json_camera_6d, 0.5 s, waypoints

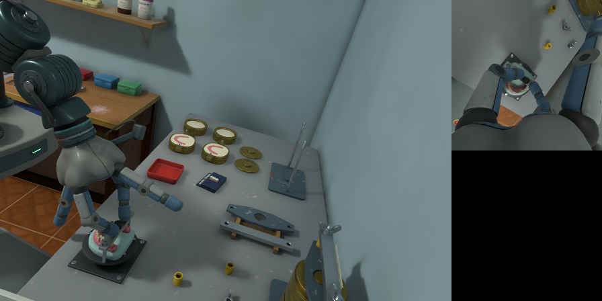R -196 126 579, 27 89 36, -20 42 -89, 21, tips 0 -20 157, 124 0 138, 0 20 157, -124 0 138. Camera 504, 22 -86 -45
{"arm": {"position": [-0.196, 0.126, 0.579], "rotation": [0.942, -0.169, -0.291, -0.199, 0.417, -0.887], "gripper": 0.021, "thumb": [0.000, -0.020, 0.157], "index": [0.124, 0.000, 0.138], "middle": [0.000, 0.020, 0.157], "ring": [-0.124, 0.000, 0.138]}}

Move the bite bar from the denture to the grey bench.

{"arm": {"position": [-0.196, 0.126, 0.579], "rotation": [0.942, -0.168, -0.290, -0.199, 0.417, -0.887], "gripper": 0.000, "thumb": [0.000, -0.011, 0.157], "index": [0.124, 0.000, 0.139], "middle": [0.000, 0.012, 0.157], "ring": [-0.124, 0.000, 0.139]}}
